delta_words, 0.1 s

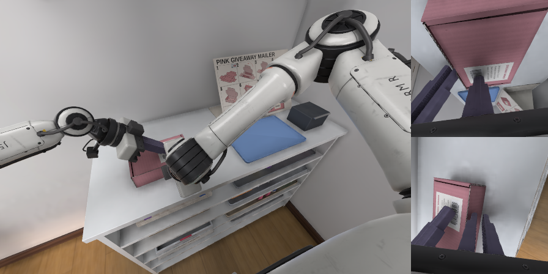R -92 409 293, -25 82 51, 36 57 -74, 12. L -118 377 350, 63 70 33, -45 -1 89, 0. Base. Head -22 42. Camera 451, 0 67 74, 100 0 0

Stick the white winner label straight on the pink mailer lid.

R away 1 tipaway 0 open 1 L right 6 down 5 near 14 tipnear 1 B500500500
